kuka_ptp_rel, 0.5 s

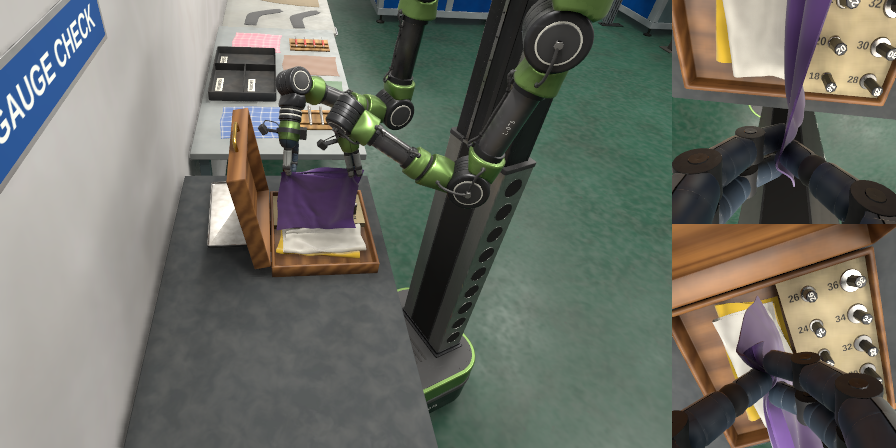R joints 3 -3 121 34 -95 129, 455 -183 246, -2 -1 -100, -54 -84 2, 0, tips 0 -16 143, 12 -4 145, -12 -4 145. L joints -43 5 111 44 -105 134, 293 -98 250, -24 8 -97, -35 -94 1, 0, tips 0 5 146, 12 -4 147, -12 -7 148. Torso joints 841. Base. Camera 897 823 1015, -39 -64 -66, -88 46 7

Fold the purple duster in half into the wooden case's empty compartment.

R: PTP_REL {A1 -3.41, A2 0.47, A3 -2.22, A4 -1.41, A5 3.14, A6 1.62}
L: PTP_REL {A1 2.71, A2 -1.17, A3 -0.07, A4 0.44, A5 -0.83, A6 -2.71}
L: GRIP(0.6)
